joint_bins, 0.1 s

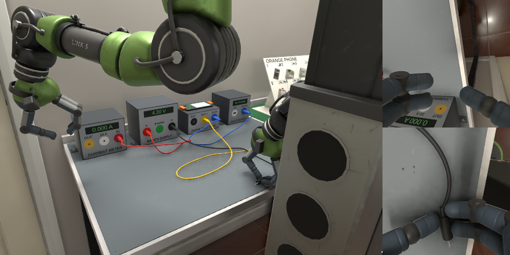R joints -101 -31 99 -41 -74 -75, 120 -71 0, -2 0 -100, -99 -17 2, 7, tips 0 -15 129, 12 8 131, -12 12 131. L joints 31 -12 113 -12 -81 -135, 358 367 143, 0 -32 -95, 27 91 -31, 26, tips 0 22 129, 12 -21 130, -12 -21 131. Torso joints 825. Base. Camera -267 402 392, 78 -49 -38, -53 -85 1

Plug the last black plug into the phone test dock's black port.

128 128 128 128 128 128 0 128 129 127 128 127 127 128 127 127 128 128 128 128 128 128 54 128 128 128 128 128 128 128 128 128 128 128 128 128
